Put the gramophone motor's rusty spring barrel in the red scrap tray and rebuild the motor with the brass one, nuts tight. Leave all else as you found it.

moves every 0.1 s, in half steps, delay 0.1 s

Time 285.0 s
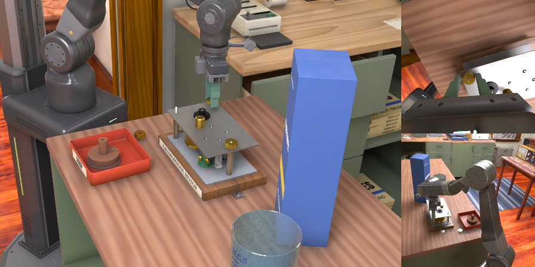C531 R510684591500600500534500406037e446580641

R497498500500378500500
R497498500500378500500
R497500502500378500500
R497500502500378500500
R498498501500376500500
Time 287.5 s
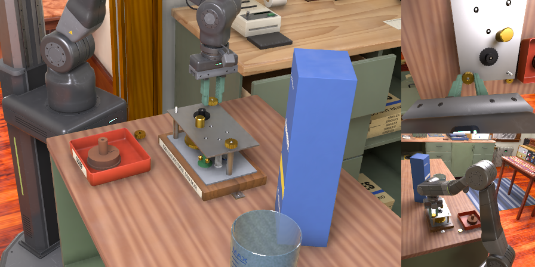C531 R510684591500600500410500456027e446580641

hold
R498498501500526500500
R498498501500554500500
R498498501500586500500
R498498501500608500500
R497498502500620500500
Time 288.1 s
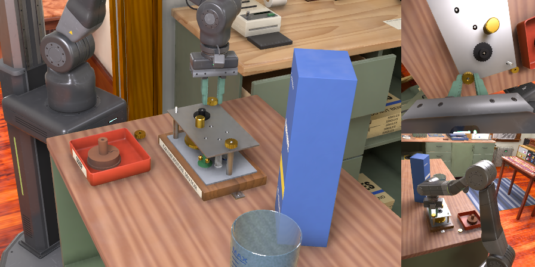C531 R510684591500600500400500491027e446580641

R496498501500622500500
R496498501500622500500
R496498501500622500500
R494498502500622500500
R494498502500622500500
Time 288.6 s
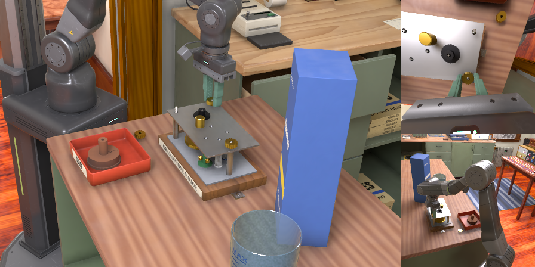C531 R510684591500600500448500585027e446580641

R495498504500622500500
R495498504500624500500
R494498505500624500500
R494498505500622500500
R494498505500622500500
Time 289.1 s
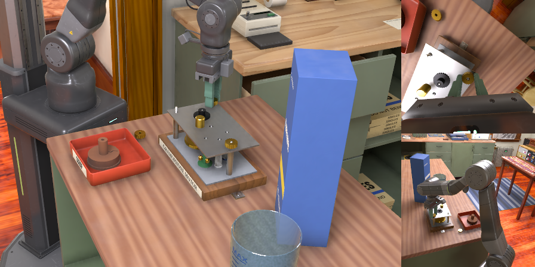C531 R510684591500600500564500577027e446580641

R495498506500622500500
R495498506500622500500
R495498506500622500500
R496498505500622500500
R496498505500622500500
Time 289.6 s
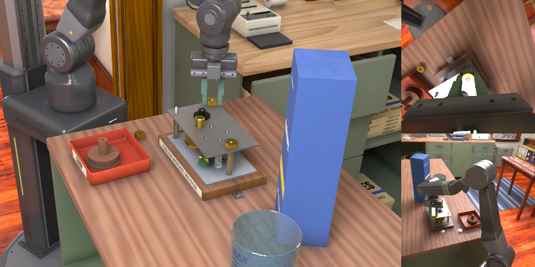C531 R510684591500600500599500487027e446580641

R498498507500622500500
R498498507500622500500
R499498506500622500500
R499498506500618500510
R499498506500598500500
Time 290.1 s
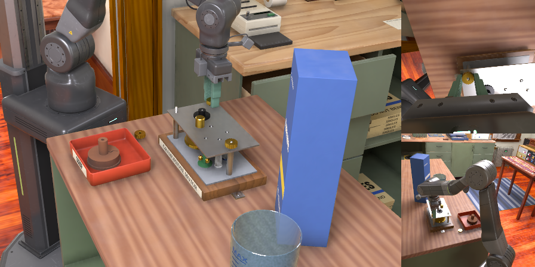C531 R510684591500600500532500405027e446580641

R498498504500568500500
R498498504500514500500
R500498503500462500500
R498500501500420500500
R498500501500392500500
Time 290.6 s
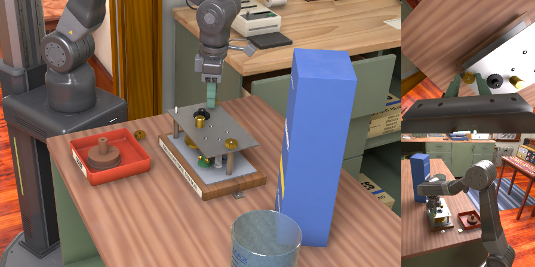C531 R510684592500600500496500400037e446580641

R497498500500380500500
R498498501500378500500
R498498501500378500500
R498498501500378500500
R497498500502378499500
